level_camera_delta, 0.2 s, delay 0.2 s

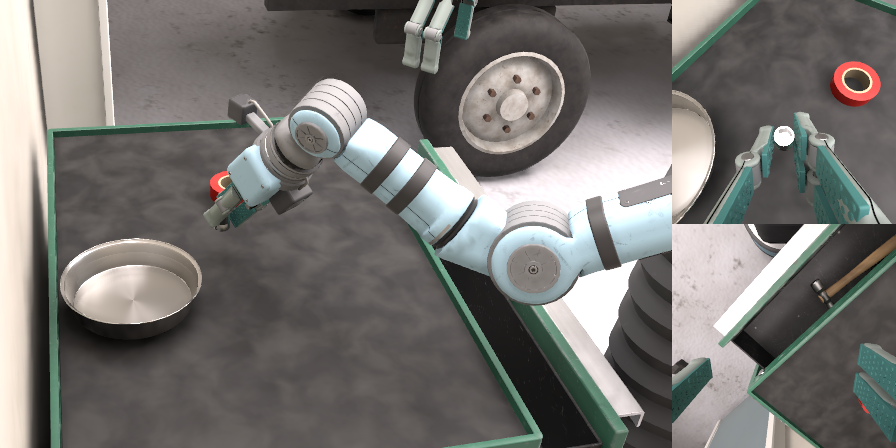R 178 472 1116, 0 100 0, -50 0 -87, 120. L -80 594 891, -46 78 42, 67 0 74, 18. Camera 1620, 5 56 83, 100 -8 0

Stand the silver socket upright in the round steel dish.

R500500499 L444480425500475500492
